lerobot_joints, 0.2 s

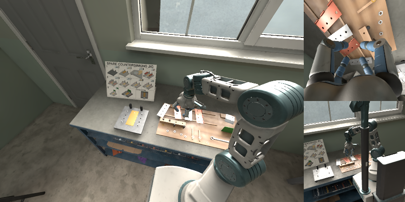R joints 37 -73 10 113 9 51 -74, 508 87 137, 14 -2 -99, -23 97 -5, 53, tips 0 -36 157, 36 0 158, 0 36 158, -36 0 158. Torso joints 577. Base. Camera 17 182 728, 65 16 -74, 24 -97 0
{"j1.pos": 36.7, "j2.pos": -73.2, "j3.pos": 9.7, "j4.pos": 113.2, "j5.pos": 9.0, "j6.pos": 51.1, "j7.pos": -74.3, "grip.pos": 33, "thumb_x.pos": 0.0, "thumb_y.pos": -36.0, "thumb_z.pos": 157.4, "index_x.pos": 36.3, "index_y.pos": 0.0, "index_z.pos": 157.5, "middle_x.pos": 0.0, "middle_y.pos": 36.5, "middle_z.pos": 157.7, "ring_x.pos": -35.8, "ring_y.pos": 0.0, "ring_z.pos": 157.8, "t1.pos": 577.4, "forward.pos": 0.0, "left.pos": 0.0, "turn_left.pos": 0.0}

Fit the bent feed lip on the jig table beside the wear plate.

{"j1.pos": 41.5, "j2.pos": -70.5, "j3.pos": 8.8, "j4.pos": 115.5, "j5.pos": 8.7, "j6.pos": 48.1, "j7.pos": -76.3, "grip.pos": 34, "thumb_x.pos": 0.0, "thumb_y.pos": -36.4, "thumb_z.pos": 157.0, "index_x.pos": 36.0, "index_y.pos": 0.0, "index_z.pos": 157.8, "middle_x.pos": 0.0, "middle_y.pos": 36.1, "middle_z.pos": 157.9, "ring_x.pos": -36.6, "ring_y.pos": 0.0, "ring_z.pos": 158.1, "t1.pos": 577.4, "forward.pos": 0.0, "left.pos": 0.0, "turn_left.pos": 0.0}
